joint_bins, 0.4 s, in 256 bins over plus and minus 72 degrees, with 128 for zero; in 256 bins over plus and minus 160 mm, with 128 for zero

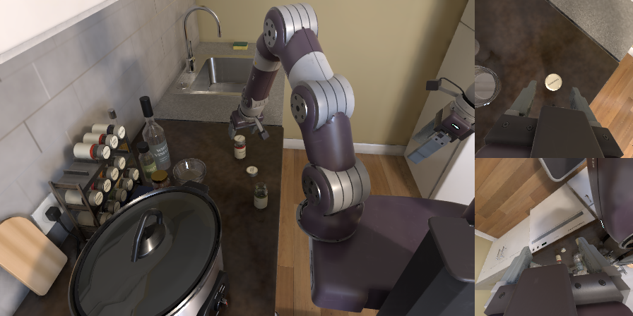R joints -14 -12 7 141 39 38 98, 275 -45 259, 9 42 -90, -91 40 9, 94. L joints 30 31 11 110 2 -1 -3, 476 433 132, 42 25 -87, 50 -87 0, 68. Torso joints 804. Camera -381 305 738, 76 13 -64, 15 -99 -3

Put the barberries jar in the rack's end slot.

128 128 128 128 128 128 128 255 128 133 129 124 124 126 132 184 128
